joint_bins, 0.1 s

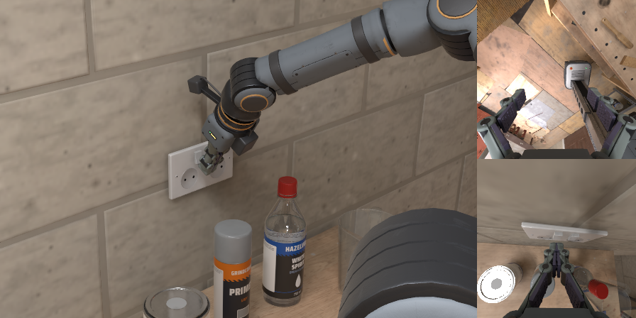R joints -36 124 76 93 -42 52, 546 -666 284, 32 -50 -81, -68 -71 18, 0. L joints 4 146 110 145 -77 11, 400 339 454, 0 0 -100, 0 -100 0, 106. Torso joints 837. Camera 463 577 850, 2 -91 -41, -100 -3 2

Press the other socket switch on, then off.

124 130 124 134 130 124 0 128 128 128 128 128 128 255 128
